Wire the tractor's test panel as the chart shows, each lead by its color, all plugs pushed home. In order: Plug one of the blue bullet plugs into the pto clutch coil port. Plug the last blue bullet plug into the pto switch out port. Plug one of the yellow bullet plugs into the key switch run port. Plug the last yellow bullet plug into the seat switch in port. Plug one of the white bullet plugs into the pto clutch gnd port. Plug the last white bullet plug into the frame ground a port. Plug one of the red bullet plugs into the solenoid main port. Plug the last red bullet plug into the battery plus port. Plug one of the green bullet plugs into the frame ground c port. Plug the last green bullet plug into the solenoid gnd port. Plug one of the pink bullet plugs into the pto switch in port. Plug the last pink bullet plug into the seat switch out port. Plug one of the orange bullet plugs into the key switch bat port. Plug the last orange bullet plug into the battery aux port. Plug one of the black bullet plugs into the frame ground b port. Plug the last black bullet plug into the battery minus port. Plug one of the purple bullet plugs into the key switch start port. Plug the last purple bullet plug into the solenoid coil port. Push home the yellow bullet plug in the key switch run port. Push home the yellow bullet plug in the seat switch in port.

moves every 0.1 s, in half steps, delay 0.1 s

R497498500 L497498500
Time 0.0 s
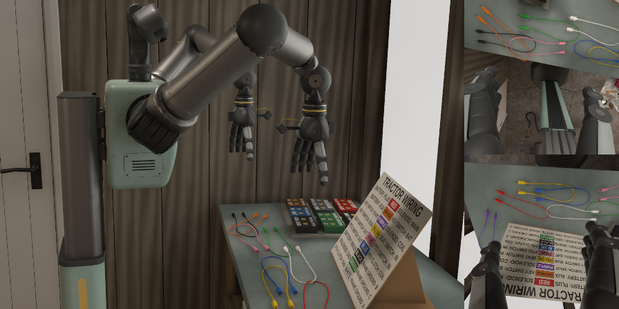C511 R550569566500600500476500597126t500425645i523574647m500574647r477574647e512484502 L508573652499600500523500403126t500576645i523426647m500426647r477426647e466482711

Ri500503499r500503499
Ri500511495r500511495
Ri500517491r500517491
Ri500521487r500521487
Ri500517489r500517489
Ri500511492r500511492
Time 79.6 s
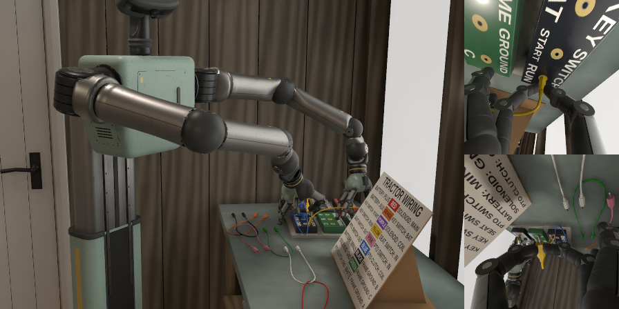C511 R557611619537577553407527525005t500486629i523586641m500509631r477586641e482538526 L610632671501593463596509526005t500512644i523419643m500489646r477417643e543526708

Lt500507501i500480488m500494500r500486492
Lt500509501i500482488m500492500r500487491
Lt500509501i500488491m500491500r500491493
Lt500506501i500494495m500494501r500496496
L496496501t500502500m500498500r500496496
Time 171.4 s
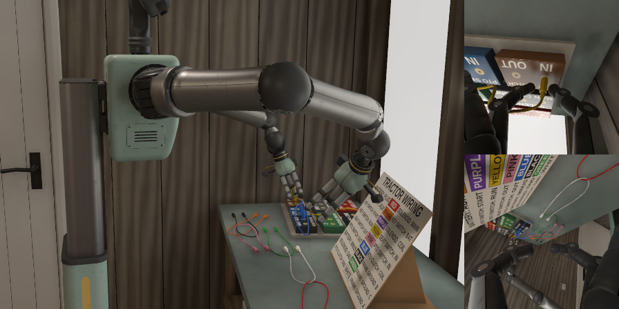C511 R572590578483576562421527445022t500479629i523602629m500519631r477602629e523512490 L563633743537592489506509599020t500520645i523398629m500482647r477398629e468536733

hold
hold
L497494500
L497490500
L497490500
hold
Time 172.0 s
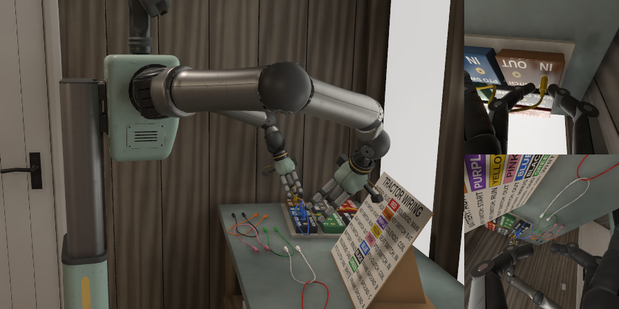C511 R572590578483576562421527445022t500479629i523602629m500519631r477602629e523512490 L562632743537592490506509599019t500519645i523397629m500483647r477397629e468536734

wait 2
Lt500496500m500503500
Lt500495500m500505500
Lt500495500
Lt500499500m500505500
Lm500505500
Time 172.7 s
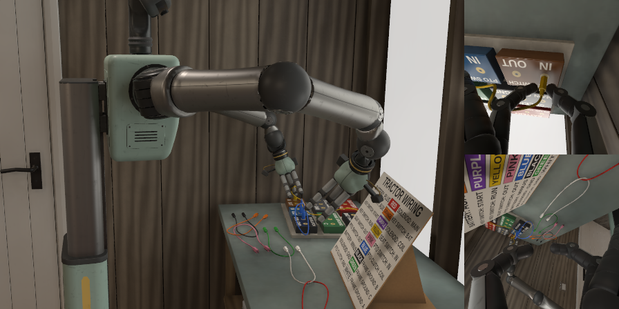C511 R572590578483576562421527445022t500479629i523602629m500519631r477602629e523512490 L562631743537592490506509599010t500516645i523397629m500488647r477397629e468536734

Lm500505500
Lt500498500m500501500
Lt500487495i500502501m500516492r500502502
Lt500477489i500504504m500530482r500505504
Lt500470483i500506505m500540472r500506505
Li500506505m500539472r500506505
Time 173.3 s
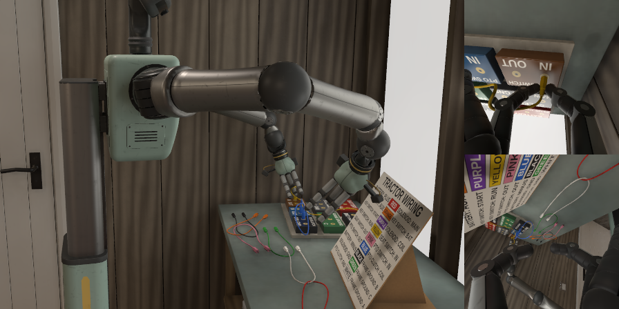C511 R572590578483576562421527445022t500479629i523602629m500519631r477602629e523512490 L562632743537592490506509599005t500513645i523402633m500491646r477402633e468536734

Li500506505r500506505
Li500506505r500506505
Li500507505r500507505
hold
L499498498
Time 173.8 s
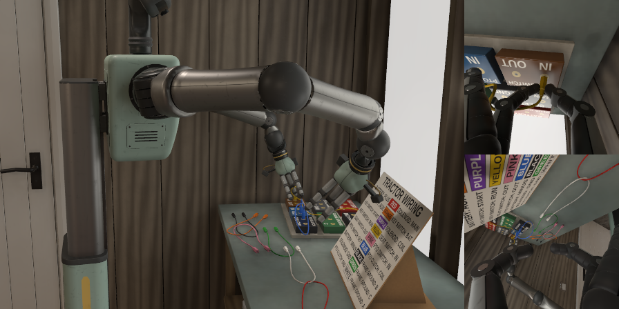C511 R572590578483576562421527445022t500479629i523602629m500519631r477602629e523512490 L562632743537592490506509599004t500513644i523411640m500491646r477411640e468536734

L499504498i500503502r500502501
L499506498r500503501
L496504498
Lr500504502
L495504496r500506503
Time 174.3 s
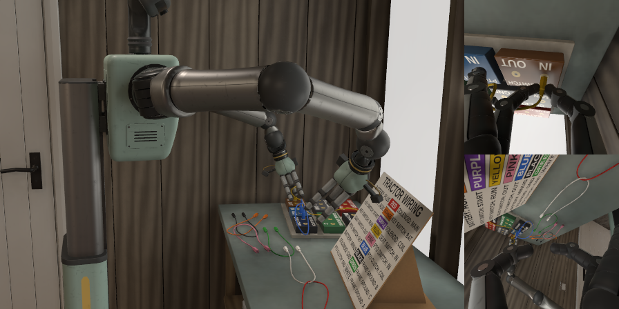C511 R572590578483576562421527445022t500479629i523602629m500519631r477602629e523512490 L563632743537592490506509599004t500513644i523413641m500491646r477415642e468536733

L495510496
L498522497r500505502
L496526498m500539473r500504502
hold
L496514498
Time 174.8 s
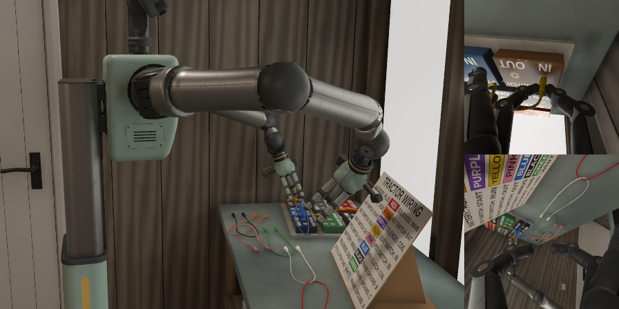C511 R571590577483576562421528445022t500479629i523602629m500519631r477602629e523512491 L563633743538592490506508599004t500512644i523413641m500491646r477422645e469537733

L495502496
L495498496
hold
hold
hold
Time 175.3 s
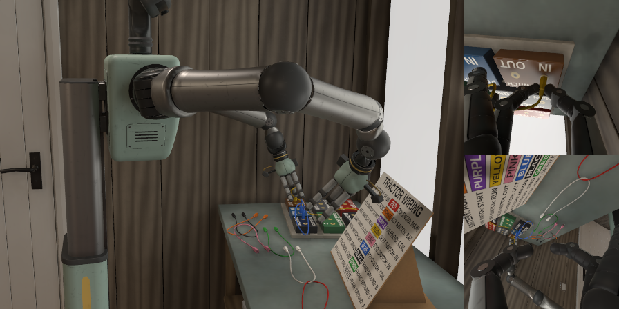C511 R572590578483576562421527445022t500479629i523602629m500519631r477602629e523512490 L563633743537592490506509599004t500513644i523413641m500491646r477422645e468536733

hold
Lt500476487i500498499m500535476r500498499
Lt500488494i500493495m500519489r500488493
Lt500503500i500489492m500498499r500481488
Lt500509501i500492494m500489501r500484491
Lt500509501i500493495m500488501r500488491
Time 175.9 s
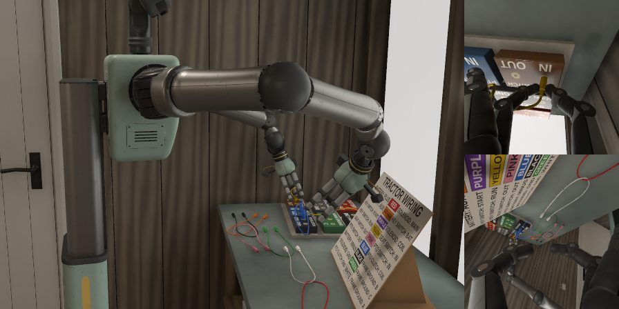C511 R572590578483576562421527445022t500479629i523602629m500519631r477602629e523512490 L562633743537592490506509599008t500515644i523407637m500489646r477409638e468536733

Lt500508501i500496496m500489501r500491493
Lt500504500i500496496m500496500
Lt500501500
L497494502m500501500
L495488503t500499500
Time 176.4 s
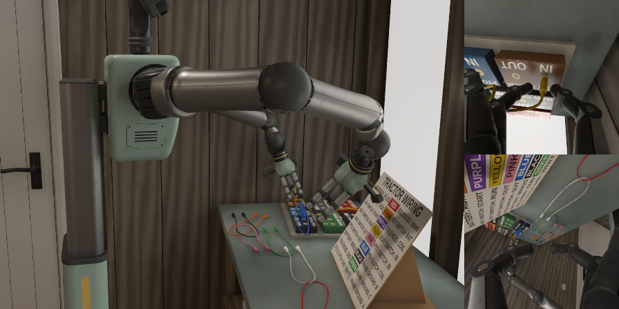C511 R572590578483576562421527445022t500479629i523602629m500519631r477602629e523512490 L562633743537592489506509599026t500523645i523404635m500479646r477398630e468536733

L492484503m500501500
L491480504
L489478505
L491478504
L492486503
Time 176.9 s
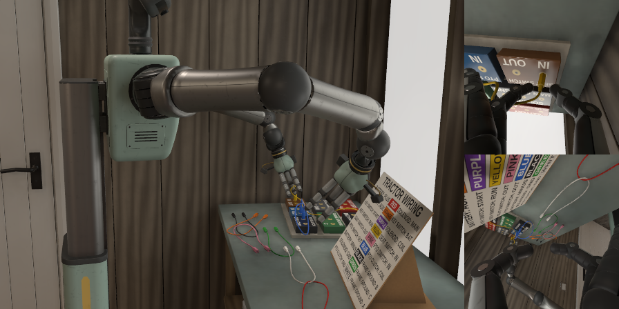C511 R572590578483576562421527445022t500479629i523602629m500519631r477602629e523512490 L561628744537592490506509599025t500522645i523404635m500480646r477398629e465534735

L496492501
hold
hold
hold
Lt500499500i500493494m500501500
Lt500495499i500495495m500507498r500501501
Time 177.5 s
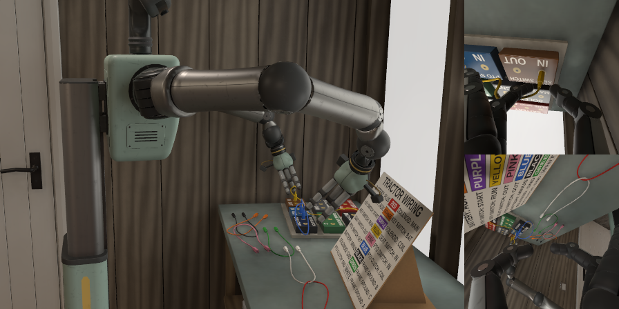C511 R572590578483576562421527445022t500479629i523602629m500519631r477602629e523512490 L560627745537592490506509599024t500522645i523403634m500480646r477398629e465534736

R493500515496500501500 L492484499t500499500i500494495m500501500r500499500e500488503
R484506540492504503500 L483456500t500497499m500504499r500501500e486474512
R473510570486508505500 L477424502502498503500t500501500m500498501r500500499e479462515
R464514596477512506500 L471400501504498509500r500499499e485452510
R461518608471514508500 L476392500509498520500e524442496
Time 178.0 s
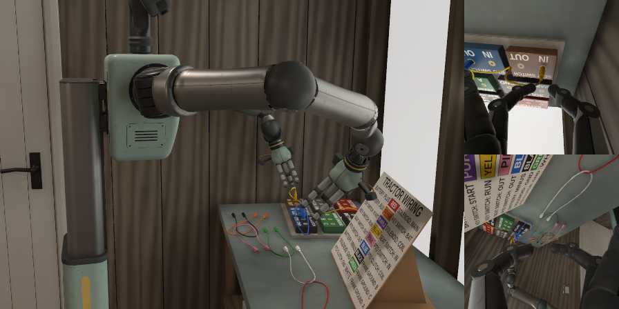C511 R568592589483581556419521446022t500479629i523602629m500519631r477602629e529511499 L557616745535593491505508600019t500519644i523398630m500483646r477401632e460526739

R462518610469518507500 L488402496516498537500e582426457
R462520607466520507500 L498418494519498541500e607428437
R467516603465522505500 L503434493515498531500e589436438
R463520601465522502500 L497460495508498519500e558460454
R460524601465522502500 L494478499506498508500
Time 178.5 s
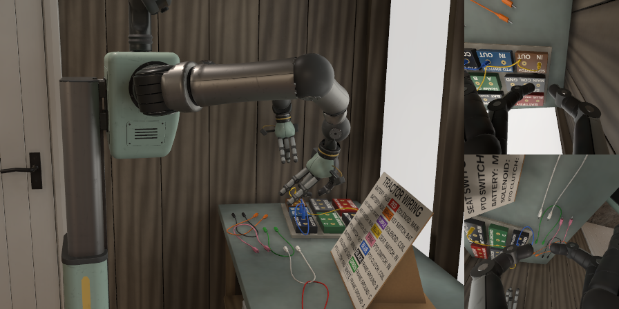C511 R559598617485594531409499458022t500479629i523602629m500519631r477602629e542508533 L555595745509600503503496600021t500520644i523397629m500482646r477398630e477509729

R463534597467522501500
R466560584467522498500
R477586562471520496500
R489606530473518497500
R496600505482512498500
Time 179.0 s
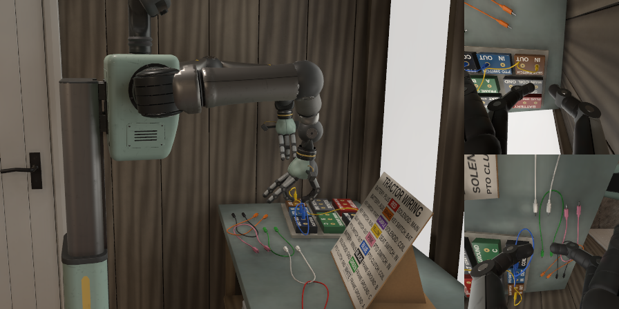C511 R551615639488599505403489479022t500479629i523602629m500519631r477602629e540517572 L554593745507600505503495600021t500520644i523397629m500482646r477398630e478509728

R498574497491506497500 L498496494500500500500
R499542496
hold
R496502498
hold
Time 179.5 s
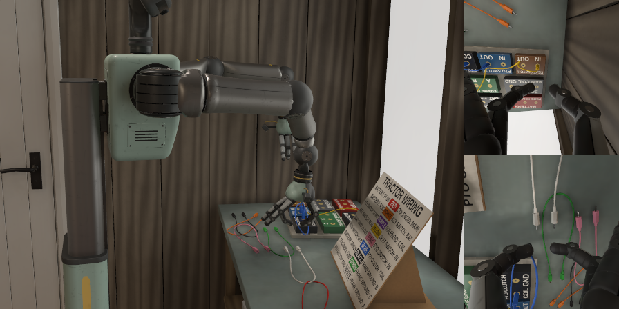C511 R551629639489599498402489484022t500479629i523602629m500519631r477602629e538524578 L554593745507600505503495600021t500520644i523397629m500482646r477398630e478509728

hold
hold
hold
R499496496 L497498495
hold
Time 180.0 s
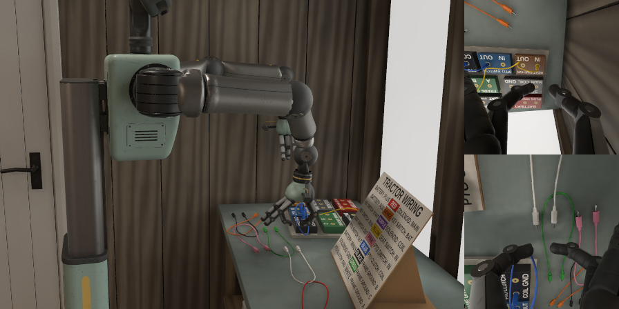C511 R551629639489599498402489484022t500479629i523602629m500519631r477602629e538524578 L554593745507600505503495600021t500520644i523397629m500482646r477398630e478509728

R498498497
hold
hold
R499512491500502500500
R500528486501502502500
R503542481500504503500
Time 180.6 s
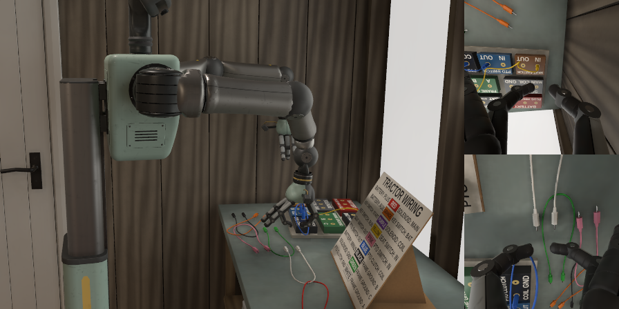C511 R551632638488599498402488485022t500479629i523602629m500519631r477602629e538526577 L554593745507600505503495600021t500520644i523397629m500482646r477398630e478509728

R505550479500504503500
R502558482500504503500
R500556486
R499542491 L498496497
R498528494
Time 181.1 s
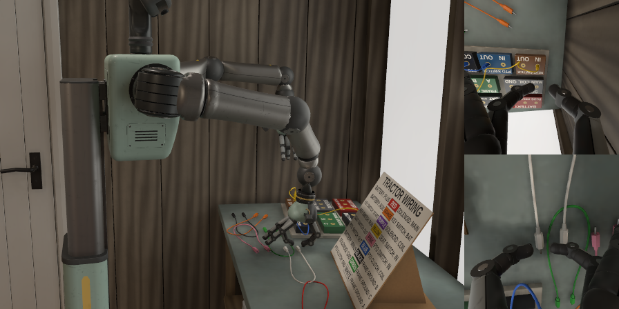C511 R552647635486599498402486488022t500479629i523602629m500519631r477602629e536536578 L554593745507600505503495600021t500520644i523397629m500482646r477398630e478509728

R498512497
hold
Rt500499501
hold
Rt500500501m500498500
Rt500504501m500495500
Rm500495500
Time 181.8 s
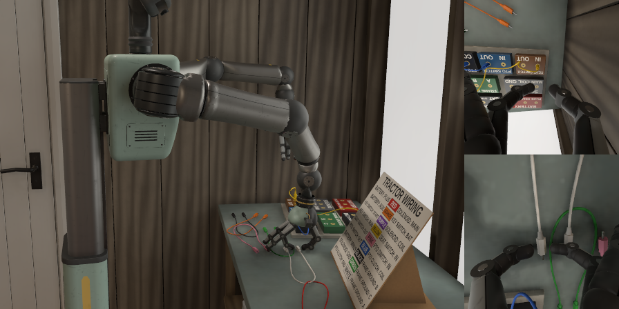C511 R553648635487599498402487488021t500480628i523602629m500519631r477602629e536536578 L554593745507600505503495600021t500520644i523397629m500482646r477398630e478509728

Rm500495500
Rt500503501m500495500
Rm500495500 L498498497
Rt500503501m500495500
R498504497t500503500
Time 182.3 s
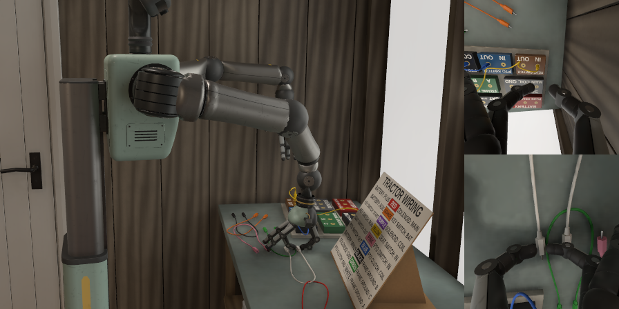C511 R553648635486599498402486488009t500485629i523602629m500512630r477602629e535536579 L554593745507600505503495600021t500520644i523397629m500482646r477398630e478509728

Rt500499500m500499500
Rt500501499i500499501m500496498r500499502
R495498496t500502498i500496504m500494497r500496503
R498472497i500494505r500495505e505480497
R498442497501504502500r500494505e512462486
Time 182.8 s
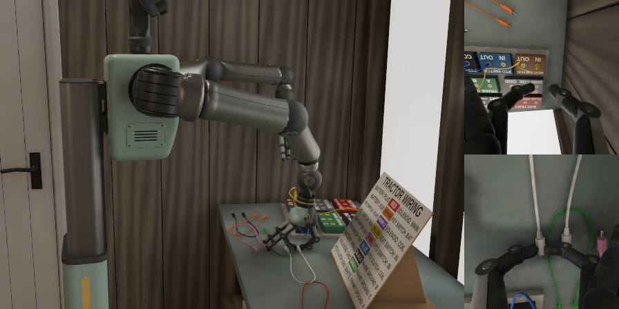C511 R552647634486599498402486488006t500486628i523601631m500510630r477600631e536535578 L554593745507600505503495600021t500520644i523397629m500482646r477398630e478509728

R498426494510522510500t500503499i500496503m500495498r500494505e522462455
R498428490516542520500t500504498i500498501m500494497r500494505
R502430486520550522500i500499501m500493496r500493505
R501428484520554525500t500505498i500499501m500492496r500494504
R501406473522564531500
